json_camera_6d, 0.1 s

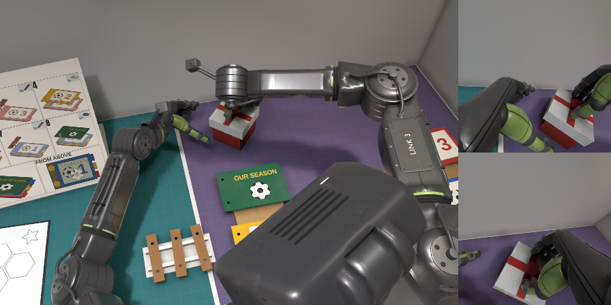R 15 -113 1073, -15 53 84, 48 -70 53, 49, tips 15 14 124, 21 79 125, 4 79 125, -13 79 122, -27 81 109. L -74 -77 1073, 78 16 60, 30 76 -58, 96, tips 15 12 123, 21 -105 124, 4 -107 125, -12 -106 122, -28 -105 102. Base. Camera 885, 0 -61 -80
{"right": {"position": [0.015, -0.113, 1.073], "rotation": [-0.867, -0.476, 0.150, 0.477, -0.703, 0.528], "gripper": 0.049, "thumb": [0.015, 0.014, 0.124], "index": [0.021, 0.079, 0.125], "middle": [0.004, 0.079, 0.125], "ring": [-0.013, 0.079, 0.122], "little": [-0.027, 0.081, 0.109]}, "left": {"position": [-0.074, -0.077, 1.073], "rotation": [0.549, -0.631, -0.548, 0.296, 0.760, -0.579], "gripper": 0.096, "thumb": [0.015, 0.012, 0.123], "index": [0.021, -0.105, 0.124], "middle": [0.004, -0.107, 0.125], "ring": [-0.012, -0.106, 0.122], "little": [-0.028, -0.105, 0.102]}, "base": [0.000, 0.000, 0.000]}

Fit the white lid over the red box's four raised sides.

{"right": {"position": [0.015, -0.119, 1.066], "rotation": [-0.867, -0.476, 0.150, 0.477, -0.702, 0.529], "gripper": 0.049, "thumb": [0.015, 0.014, 0.124], "index": [0.021, 0.079, 0.125], "middle": [0.004, 0.078, 0.125], "ring": [-0.013, 0.079, 0.122], "little": [-0.027, 0.081, 0.109]}, "left": {"position": [-0.074, -0.077, 1.073], "rotation": [0.549, -0.631, -0.548, 0.296, 0.760, -0.579], "gripper": 0.096, "thumb": [0.015, 0.012, 0.123], "index": [0.021, -0.106, 0.124], "middle": [0.004, -0.107, 0.125], "ring": [-0.012, -0.107, 0.121], "little": [-0.028, -0.105, 0.102]}, "base": [0.000, 0.000, 0.000]}
